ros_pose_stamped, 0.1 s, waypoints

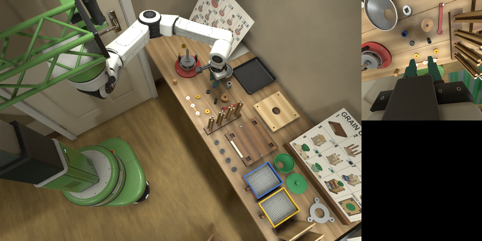R 811 -78 198, 0 1 -100, -11 -99 -1, 30. Base. Camera 398 -536 1203, 15 34 -93, 86 -50 -4
pose: {position: {x: 0.8106, y: -0.0780, z: 0.1975}, orientation: {x: -0.999, y: 0.053, z: 0.001, w: 0.003}}
gripper: {position: 0.0300}
base: {forward: 0.0000, left: 0.0000, turn_left: 0.000}

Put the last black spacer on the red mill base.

pose: {position: {x: 0.8137, y: -0.1086, z: 0.1621}, orientation: {x: -0.999, y: 0.041, z: -0.001, w: 0.001}}
base: {forward: 0.0000, left: 0.0004, turn_left: 0.000}
